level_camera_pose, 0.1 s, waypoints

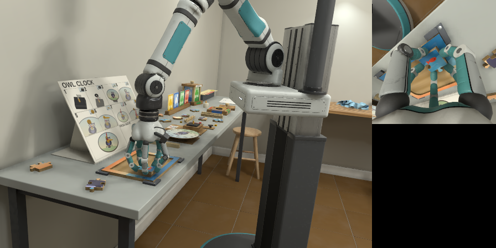R -100 354 889, 0 100 0, -95 0 32, 50, tips 0 -33 147, 30 -10 146, 19 26 147, -20 27 147, -30 -10 147. Base. Camera 388, 1 23 97, 100 -6 0
R475589472500600500405500532050t500500500i500500500m500500500r500500500l500500500 B500500500

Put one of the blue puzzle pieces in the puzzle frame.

R474590473500600500405500533035t500504499i497501499m500497499r501497499l503500499
